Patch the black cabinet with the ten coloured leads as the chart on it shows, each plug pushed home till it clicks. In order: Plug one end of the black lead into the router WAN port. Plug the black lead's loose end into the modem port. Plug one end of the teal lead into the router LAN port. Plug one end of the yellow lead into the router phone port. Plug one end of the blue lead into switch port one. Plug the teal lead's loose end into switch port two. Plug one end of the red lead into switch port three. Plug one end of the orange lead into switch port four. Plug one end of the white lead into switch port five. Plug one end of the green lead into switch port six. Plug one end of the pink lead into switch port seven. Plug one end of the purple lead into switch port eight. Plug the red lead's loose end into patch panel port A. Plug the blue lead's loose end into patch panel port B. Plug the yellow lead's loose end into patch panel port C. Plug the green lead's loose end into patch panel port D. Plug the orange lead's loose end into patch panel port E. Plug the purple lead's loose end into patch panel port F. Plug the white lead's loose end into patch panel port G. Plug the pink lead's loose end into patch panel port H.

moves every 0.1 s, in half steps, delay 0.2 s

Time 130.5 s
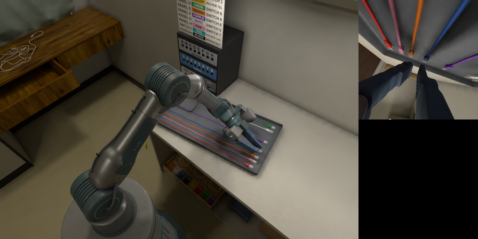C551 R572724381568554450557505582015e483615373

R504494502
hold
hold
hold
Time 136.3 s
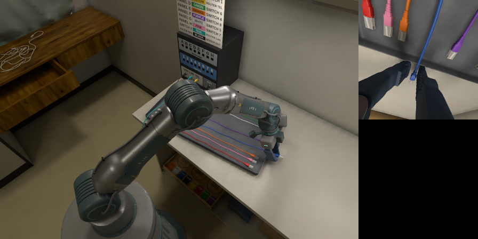C551 R589732375529594482554500584019e498616353

hold
R497496499
hold
R498492501
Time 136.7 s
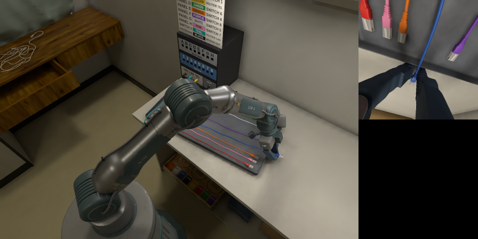C551 R588733375531593480554500584010e498616354

R496474500
R496450500
R492430503499500498500
R491420504500500496500
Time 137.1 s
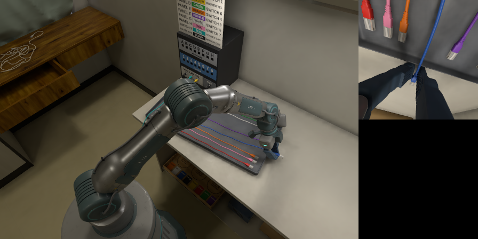C551 R588731375531593480554500584010e497615353

R483408511500498496500
R474398519499496496500
R469394525498494494500
R466396529500494493500
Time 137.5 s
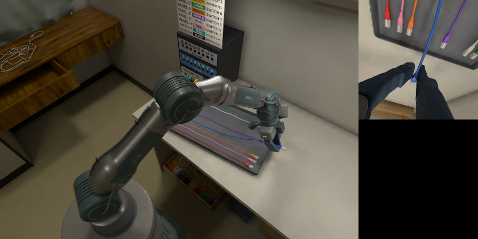C551 R587714376533592480554499584010e490607351

R462398530501492494500
R459398529501492495500
R459398529502492492500
R456400528502492492500
